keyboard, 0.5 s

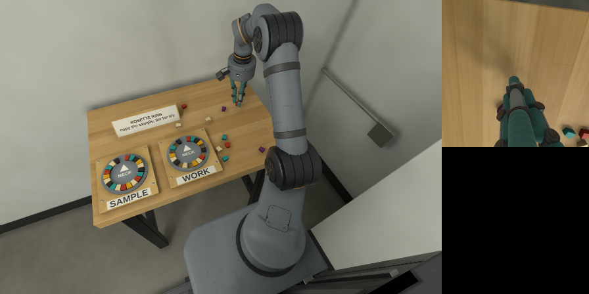R 74 638 669, -1 100 0, 94 0 -34, 17. Base. Head -22 56. Camera 682, 0 83 56, 100 0 0

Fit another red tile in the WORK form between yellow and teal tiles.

> a74 r18 s70 q6 j2 x6
